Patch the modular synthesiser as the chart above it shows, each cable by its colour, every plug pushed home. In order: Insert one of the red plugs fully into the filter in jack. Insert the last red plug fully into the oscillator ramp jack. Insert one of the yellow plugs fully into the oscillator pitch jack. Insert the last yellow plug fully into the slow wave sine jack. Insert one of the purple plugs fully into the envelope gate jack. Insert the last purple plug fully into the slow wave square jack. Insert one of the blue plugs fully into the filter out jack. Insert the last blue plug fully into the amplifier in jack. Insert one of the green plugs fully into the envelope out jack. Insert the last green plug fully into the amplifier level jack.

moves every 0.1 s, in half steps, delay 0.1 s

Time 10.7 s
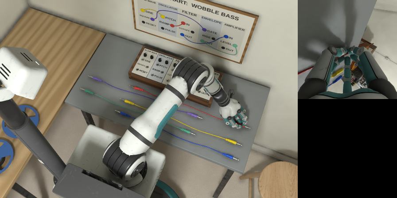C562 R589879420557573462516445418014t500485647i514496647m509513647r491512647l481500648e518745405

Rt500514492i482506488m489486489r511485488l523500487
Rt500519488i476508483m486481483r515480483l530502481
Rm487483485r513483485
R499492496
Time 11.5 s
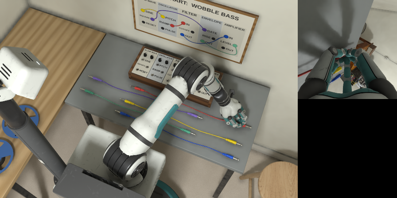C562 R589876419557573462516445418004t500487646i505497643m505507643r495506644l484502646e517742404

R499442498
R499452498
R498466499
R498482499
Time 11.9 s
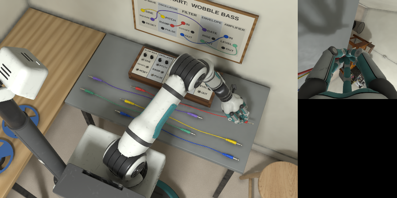C562 R589865419557573462516445418004t500487646i505497643m505507644r495506644l484502646e514734401

hold
hold
R501500498
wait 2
R501500498
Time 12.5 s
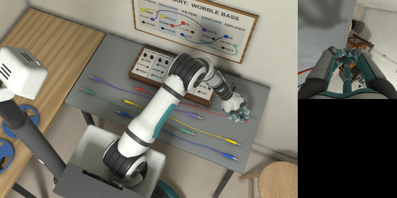C562 R589863419557573462516445418004t500487646i505497643m505507644r495506644l484502646e514733401

hold
R501498498
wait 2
R491484502509502498500
R481466509519502499500l527499483
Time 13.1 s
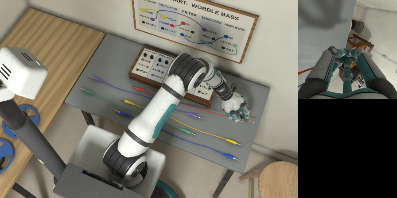C562 R590863419557573462516445418004t500487646i505497643m505507644r495506644l484502646e514733401

R463448520535504500500
R449440533548506500500
R436448546551506503500
R429462556552506509500
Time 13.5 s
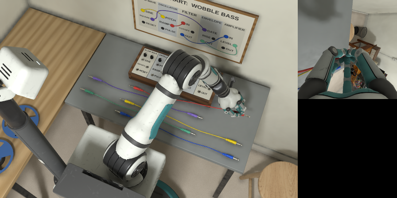C562 R582853424557580479513466407004t500487646i505497643m505507644r495506644l484502646e507719395

R427474564550506515500
R428480566551506517500
R428484566550508521500
R426486566547508524500
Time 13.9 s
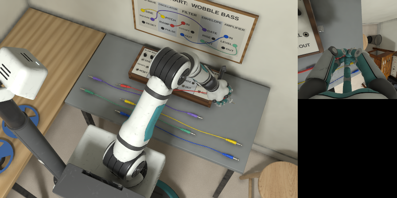C562 R566847439549587508510504401004t500487646i505497643m505507644r495506644l484502646e498709389

R428488568545508530500
R431492565543508531500
R449494552532508524500
R463498533522506519500
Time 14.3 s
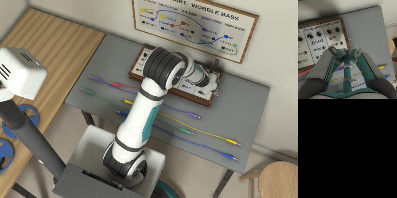C562 R550844454532588535499537407004t500487646i505497643m505507644r495506644l484502646e494705386

R469498526516502517500
R472498525513502519500
R472498525513502519500
R457498539517504526500
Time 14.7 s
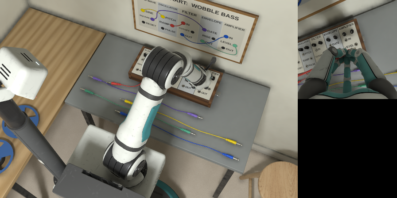C562 R543844462522586545490548413004t500487646i505497643m505507644r495506644l484502646e494705387

R439496557524508538500
R430498567526508545500
R431500571525506549500
R433510570521504550500
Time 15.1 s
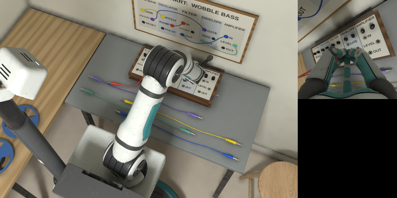C562 R530843473503582557473556422004t500487646i505497643m505507644r495506644l484502646e495708390

R436520567516504551500
R451532552512502545500
R468538536506502537500
R484530520503502524500
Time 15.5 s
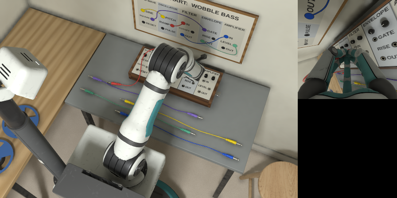C562 R516848487477571566451550429004t500487646i505497643m505507644r495506644l484502646e499717399

R493516510502502513500
R497504503
R500502500501500502500
hold
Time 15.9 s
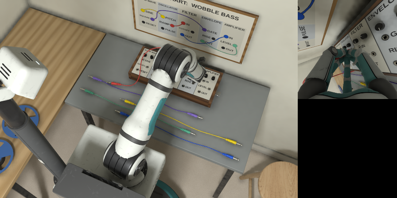C562 R513852491469567567444545430004t500487646i505497643m505507644r495506644l484502646e502723403

R501498498
hold
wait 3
R501500498
R499504496498500499500
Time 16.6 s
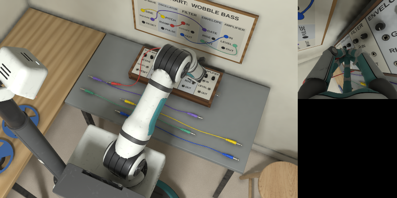C562 R513852491469567568444545430004t500487646i505497643m505507644r495506644l484502646e502724403

R500508494498502499500
R498508493498502501500
R499508496496502501500
R499508496
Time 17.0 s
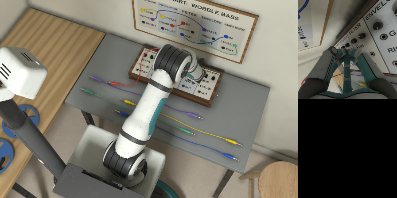C562 R513854490469568567443543430004t500487646i505497643m505507644r495506644l484502646e502724404

R497510497
R494510498
R496508501
R498506499
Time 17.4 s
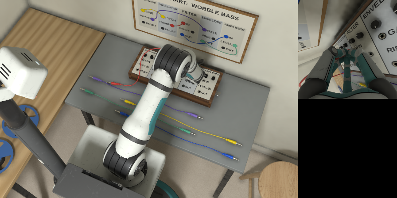C562 R512856490470569566443542430004t500487646i505497643m505507644r495506644l484502646e502726405

R501506498
R501506496l527498484
R501506496
R501508498
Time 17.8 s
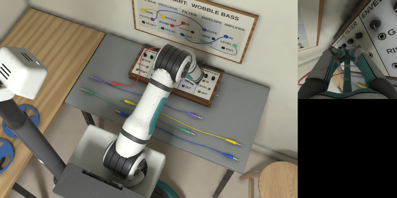C562 R512858490470569566443542430004t500487646i505496643m505507643r495506644l484502646e502727405

R501510498
R501512498
R500496500
hold
